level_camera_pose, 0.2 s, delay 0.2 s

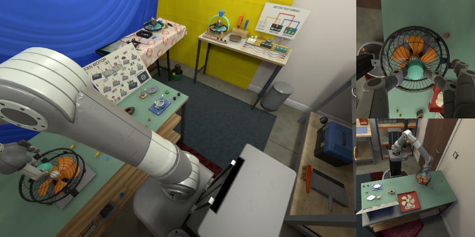R -570 576 166, -2 100 2, -83 -2 55, 36, tips 0 -31 175, 30 97 176, 0 28 177, -30 95 176. Base. Camera 777, 0 81 59, 100 0 0
R358644292498600502417498555036t500500500i500500500m500500500r500500500 B500500500

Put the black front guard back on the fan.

R357646291498600501417498556022t500518494m500474491
